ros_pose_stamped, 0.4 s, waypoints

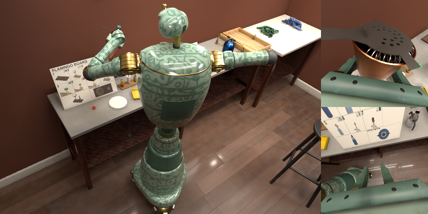R 334 -355 233, 43 25 -87, 50 -87 -1, 34. L 529 327 372, 75 18 -63, -18 -87 -46, 85. Base. Camera -1066 288 1289, 70 -15 -69, -15 -99 6
right_pose: {position: {x: 0.3340, y: -0.3555, z: 0.2332}, orientation: {x: -0.934, y: -0.248, z: -0.247, w: 0.070}}
right_gripper: {position: 0.0338}
left_pose: {position: {x: 0.5294, y: 0.3269, z: 0.3720}, orientation: {x: -0.885, y: 0.179, z: -0.388, w: 0.182}}
left_gripper: {position: 0.0851}
base: {forward: 0.0000, left: 0.0000, turn_left: 0.000}

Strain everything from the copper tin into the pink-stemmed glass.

right_pose: {position: {x: 0.3339, y: -0.3535, z: 0.2329}, orientation: {x: -0.934, y: -0.248, z: -0.246, w: 0.070}}
left_pose: {position: {x: 0.5290, y: 0.3284, z: 0.3724}, orientation: {x: -0.885, y: 0.179, z: -0.389, w: 0.182}}
left_gripper: {position: 0.0752}
base: {forward: -0.0155, left: 0.0360, turn_left: 0.018}
